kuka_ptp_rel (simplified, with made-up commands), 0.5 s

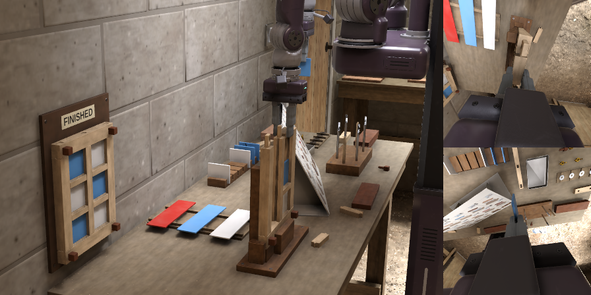R joints 18 10 35 117 0 19 -18, 328 -272 372, -1 0 -100, 0 -100 0, 4. L joints 57 10 54 111 -9 4 -139, 190 395 297, 0 1 -100, -100 0 0, 21. Torso joints 971. Base. Camera -257 1942 710, 35 -90 -27, -93 -37 1

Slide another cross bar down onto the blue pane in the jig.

R: PTP_REL {A1 0.07, A2 -0.01, A3 0.01, A4 0.02, A5 0.05, A6 -0.02, A7 -0.12}
R: GRIP(0.2)
L: PTP_REL {A1 0.16, A2 1.23, A3 17.31, A4 -16.93, A5 -7.05, A6 -1.59, A7 6.90}
L: GRIP(16.2)
